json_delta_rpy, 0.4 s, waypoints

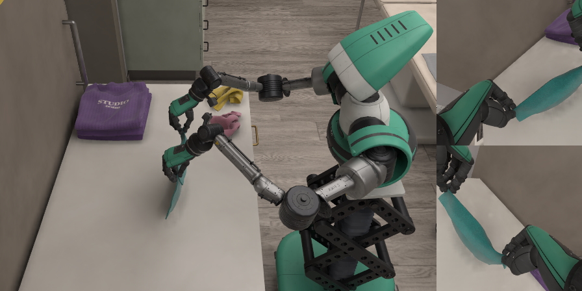R 634 -68 1036, 4 1 -100, 96 27 4, 0, tips 17 34 124, 21 49 125, 4 48 125, -13 47 122, -28 49 109. L 634 147 1039, 3 -1 -100, -100 7 -4, 0, tips 13 -36 125, 21 -50 125, 4 -52 127, -12 -46 122, -27 -49 110. Base. Camera 498 1239 2139, 0 -74 -67, -100 -1 1

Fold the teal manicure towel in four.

{"right": {"position": {"x": -34.3, "y": -1.4, "z": -52.9}, "rotation": {"roll": -0.2, "pitch": 0.9, "yaw": -0.1}, "thumb": {"thumb_x": 4.5, "thumb_y": 41.1, "thumb_z": -22.0}, "index": {"index_x": -3.5, "index_y": -23.6, "index_z": -13.2}, "middle": {"middle_x": 1.0, "middle_y": -11.7, "middle_z": -6.9}, "little": {"little_x": 0.1, "little_y": 0.0, "little_z": 0.0}}, "left": {"position": {"x": -34.4, "y": -0.6, "z": -52.7}, "rotation": {"roll": 0.1, "pitch": 0.6, "yaw": -0.3}, "thumb": {"thumb_x": 7.0, "thumb_y": -42.2, "thumb_z": -23.2}, "index": {"index_x": -2.8, "index_y": 24.6, "index_z": -13.2}, "middle": {"middle_x": 1.1, "middle_y": 15.0, "middle_z": -8.7}, "little": {"little_x": 0.1, "little_y": 0.0, "little_z": 0.0}}, "base": {"forward": 0.0, "left": -0.1, "turn_left": 0.0}}
